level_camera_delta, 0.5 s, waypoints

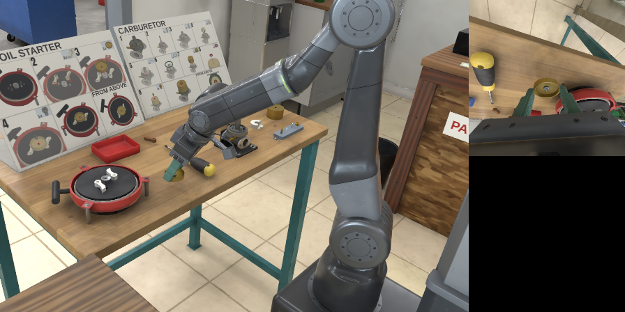R -100 605 951, -42 89 15, -33 0 -94, 48. Base. Camera 669, 4 50 86, 100 -8 0

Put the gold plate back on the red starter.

R420445472500490500490 B500500500
